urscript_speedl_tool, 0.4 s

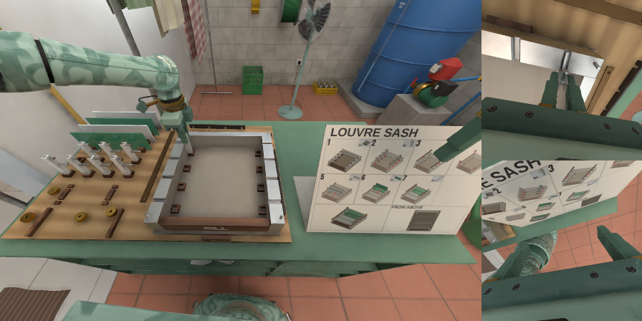R 388 188 168, 1 100 -1, 99 -1 -10, 110. L -194 378 422, 1 100 0, 1 0 100, 14. Base. Head 5 50. Camera 1246, 0 77 64, 100 0 0

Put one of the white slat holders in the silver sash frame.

speedl(in_tool([0.000, 0.000, 0.000, 0.00, 0.00, 0.00]), a=5) # right
rq_move(0) # right
speedl(in_tool([-0.001, -0.001, 0.002, 0.00, 0.00, 0.00]), a=5) # left
rq_move(255) # left
set_base([0.000, 0.000, 0.000])
set_head([0.00, 0.00])
